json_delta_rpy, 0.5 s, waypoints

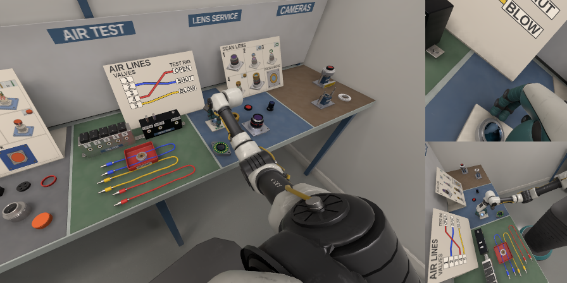R 606 -463 904, 2 0 -100, 99 -15 2, 52, tips 15 13 124, 24 80 125, 6 81 125, -10 40 66, -22 39 60. Base. Head -36 46. Camera 68 -52 1477, 55 -41 -73, -59 -81 1

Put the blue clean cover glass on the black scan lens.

{"arm": {"position": {"x": 0.1, "y": 0.0, "z": 0.0}, "grip": 0.26, "thumb": {"thumb_x": 0.1, "thumb_y": 8.4, "thumb_z": 0.0}, "index": {"index_x": 0.0, "index_y": -10.1, "index_z": 0.0}, "middle": {"middle_x": 0.0, "middle_y": -10.1, "middle_z": 0.0}, "ring": {"ring_x": -0.1, "ring_y": 0.1, "ring_z": -0.7}, "little": {"little_x": 0.7, "little_y": 0.0, "little_z": -0.8}}}
